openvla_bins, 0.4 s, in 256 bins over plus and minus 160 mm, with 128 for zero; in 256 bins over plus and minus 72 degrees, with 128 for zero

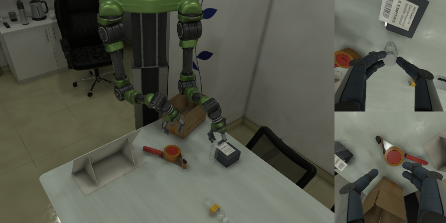R 37 112 1681, 7 79 61, -100 9 0, 53, tips 0 -36 145, 12 35 146, -12 34 146. L 287 174 1680, -2 78 62, 77 40 -49, 21, tips 0 21 145, 12 -16 146, -12 -18 146. Base. Camera 2131, 2 -78 -62

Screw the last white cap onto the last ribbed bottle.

128 128 128 128 128 128 108 128 128 128 128 128 128 128 128 128 128 127 125 128 128 128 14 128 128 128 128 128 128 128 128 128 128 128 128
